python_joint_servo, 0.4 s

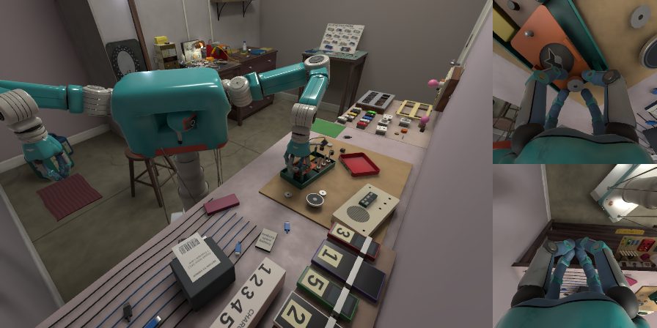R joints 105 90 -84 124 113 -88 -33, 369 -318 177, 0 1 -100, 3 100 1, 5, tips 0 -9 124, 9 0 124, 0 9 123, -9 0 123. L joints 66 103 -67 123 -81 76 74, 356 430 66, 0 -1 -100, 80 60 0, 33, tips 0 23 123, 23 0 123, 0 -23 123, -23 0 123. Torso joints 339. Base. Camera 984 138 598, -79 13 -60, 18 98 -2
right.servo_j([1.838, 1.564, -1.460, 2.163, 1.967, -1.535, -0.581])
right.gripper.move(0.005)
right.move_thumb(0.000, -0.009, 0.124)
right.move_index(0.009, 0.000, 0.124)
right.move_middle(0.000, 0.009, 0.123)
right.move_ring(-0.009, 0.000, 0.123)
left.servo_j([1.156, 1.791, -1.176, 2.152, -1.406, 1.326, 1.286])
left.gripper.move(0.033)
left.move_thumb(0.000, 0.023, 0.123)
left.move_index(0.023, 0.000, 0.123)
left.move_middle(0.000, -0.023, 0.123)
left.move_ring(-0.023, 0.000, 0.123)
torso.move(0.339)
base.move(0.000, 0.000, 0.000)

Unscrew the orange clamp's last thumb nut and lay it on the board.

right.gripper.move(0.004)
right.move_thumb(0.000, -0.009, 0.123)
right.move_index(0.010, 0.000, 0.123)
left.servo_j([1.156, 1.791, -1.176, 2.151, -1.406, 1.325, 1.288])
left.gripper.move(0.022)
left.move_thumb(0.000, 0.017, 0.123)
left.move_index(0.018, 0.000, 0.123)
left.move_middle(0.000, -0.018, 0.123)
left.move_ring(-0.018, 0.000, 0.123)
